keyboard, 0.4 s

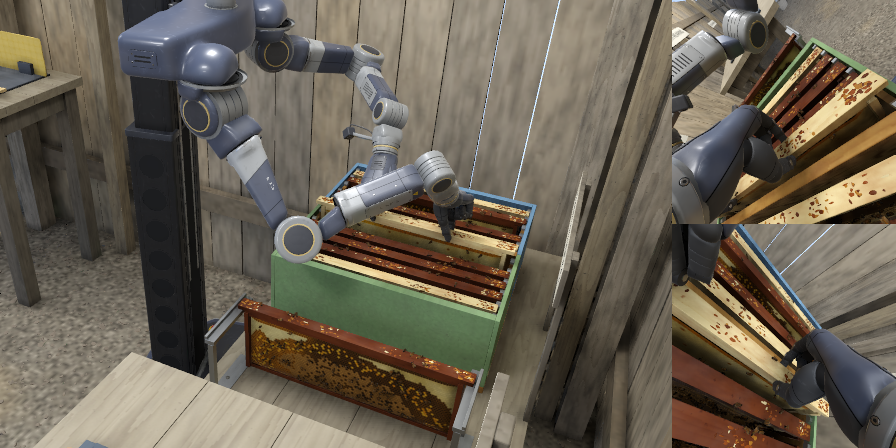R 306 767 1247, 21 98 -3, 40 -5 91, 10, tips 13 29 124, 16 64 125, 7 45 63, -10 43 56, -22 42 51. L 141 768 1319, 17 98 -13, 40 5 92, 10, tips 15 -30 124, 16 -65 125, 7 -45 63, -10 -42 56, -22 -42 51. Base. Camera 983, 3 52 85, 100 -6 0

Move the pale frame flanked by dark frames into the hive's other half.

R> f27 x10 L> f27 x10
